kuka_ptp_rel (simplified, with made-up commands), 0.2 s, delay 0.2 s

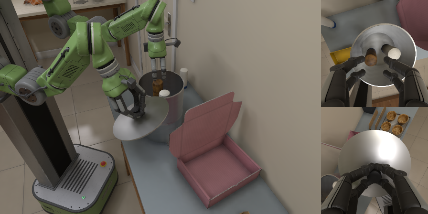R joints -3 -1 71 67 122 146 -121, 591 -168 365, 42 3 -91, -37 -91 -20, 0, tips 20 -5 144, 18 6 145, -18 5 145, -18 -6 145. L joints -9 7 74 42 75 -165 -163, 562 124 306, 6 -1 -100, 39 -92 3, 42, tips 18 28 147, 18 -30 147, -18 -30 147, -18 30 147. Torso joints 802. Base. Camera 832 -648 881, -24 69 -68, 95 32 -1

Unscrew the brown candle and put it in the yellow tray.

R: PTP_REL {A1 -0.02, A2 -0.06, A3 0.05, A4 0.03, A5 -0.04, A6 0.03, A7 -0.01}
L: PTP_REL {A1 0.18, A2 -0.44, A3 -3.71, A4 3.38, A5 -1.23, A6 1.28, A7 -2.00}
L: GRIP(18.7)
L: SET_thumb({thumb_x 0.0, thumb_y -13.2, thumb_z -4.1})
L: SET_index({index_x 0.0, index_y 18.7, index_z -6.0})
L: SET_middle({middle_x 0.0, middle_y 18.7, middle_z -6.0})
L: SET_ring({ring_x 0.0, ring_y -18.8, ring_z -6.0})
